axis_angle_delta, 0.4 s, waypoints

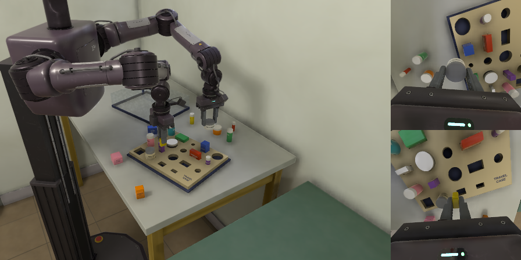R 369 37 130, 0 0 -100, 64 -77 -1, 13. L 547 179 144, 0 0 -100, -83 -56 0, 45. Base. Camera 580 -951 771, -7 86 -51, 100 9 2

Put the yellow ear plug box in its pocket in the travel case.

right position: -0.1 0.0 0.0; gripper: 0.9
left position: -0.1 0.0 0.0; gripper: 4.4
base: 2.0 0.0 -7.4
